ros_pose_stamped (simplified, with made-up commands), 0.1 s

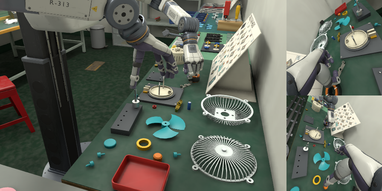R 458 -259 193, 0 -1 -100, 49 87 0, 96, tips 15 -12 123, 21 106 124, 4 106 125, -13 107 122, -28 104 102. L 513 119 44, 0 0 -100, -41 91 0, 15, tips 17 -26 106, 17 -68 108, 6 -44 74, -10 -40 66, -21 -39 60. Base. Camera 628 -820 459, -28 83 -48, 95 32 0
right_pose: {position: {x: 0.4580, y: -0.2587, z: 0.1931}, orientation: {x: 0.255, y: 0.967, z: -0.003, w: 0.002}}
right_gripper: {position: 0.0960}
right_thumb: {thumb_x: 0.0150, thumb_y: -0.0120, thumb_z: 0.1231}
right_index: {index_x: 0.0211, index_y: 0.1057, index_z: 0.1242}
right_middle: {middle_x: 0.0040, middle_y: 0.1063, middle_z: 0.1253}
right_ring: {ring_x: -0.0125, ring_y: 0.1067, ring_z: 0.1216}
right_little: {little_x: -0.0281, little_y: 0.1044, little_z: 0.1022}
left_pose: {position: {x: 0.5128, y: 0.1187, z: 0.0444}, orientation: {x: -0.211, y: 0.977, z: 0.002, w: 0.000}}
left_gripper: {position: 0.0151}
left_thumb: {thumb_x: 0.0168, thumb_y: -0.0258, thumb_z: 0.1061}
left_index: {index_x: 0.0172, index_y: -0.0680, index_z: 0.1076}
left_middle: {middle_x: 0.0063, middle_y: -0.0439, middle_z: 0.0744}
left_ring: {ring_x: -0.0098, ring_y: -0.0401, ring_z: 0.0661}
left_little: {little_x: -0.0209, little_y: -0.0388, little_z: 0.0596}
base: {forward: 0.0000, left: 0.0000, turn_left: 0.000}

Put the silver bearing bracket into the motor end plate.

right_pose: {position: {x: 0.4582, y: -0.2589, z: 0.1930}, orientation: {x: 0.255, y: 0.967, z: -0.003, w: 0.002}}
left_pose: {position: {x: 0.5128, y: 0.1187, z: 0.0404}, orientation: {x: -0.210, y: 0.978, z: 0.002, w: 0.001}}
left_gripper: {position: 0.0155}
left_thumb: {thumb_x: 0.0167, thumb_y: -0.0257, thumb_z: 0.1060}
left_index: {index_x: 0.0173, index_y: -0.0678, index_z: 0.1075}
left_middle: {middle_x: 0.0055, middle_y: -0.0439, middle_z: 0.0745}
left_ring: {ring_x: -0.0095, ring_y: -0.0399, ring_z: 0.0666}
left_little: {little_x: -0.0206, little_y: -0.0387, little_z: 0.0595}
base: {forward: 0.0000, left: 0.0001, turn_left: 0.000}
